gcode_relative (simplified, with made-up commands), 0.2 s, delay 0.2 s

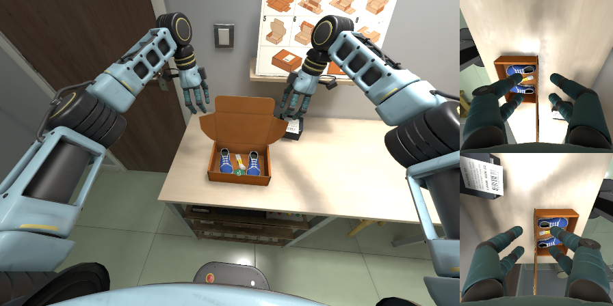R 610 -158 260, 1 17 -99, -100 1 0, 40, tips 19 -28 132, 19 28 131, -19 28 131, -19 -29 131. L 614 156 260, 0 -17 -99, 100 -1 0, 41, tips 19 28 131, 19 -29 131, -19 -28 131, -19 29 131. Base. Camera 132 7 575, 64 6 -76, 9 -100 0

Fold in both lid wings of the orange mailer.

T1 G91 G1 X0.6 Y4.5 Z-19.4 A0.0 B0.0 C1.1 S28.3
T1 M100 (thumb) 0.0 1.4 -1.0
T1 M100 (index) 0.0 -1.6 -0.8
T1 M100 (ring) 0.0 1.6 -0.8
T2 G91 G1 X1.3 Y-5.2 Z-18.5 A0.0 B0.0 C-1.0 S29.4
T2 M100 (thumb) 0.0 -1.1 0.0
T2 M100 (index) 0.0 0.9 0.0
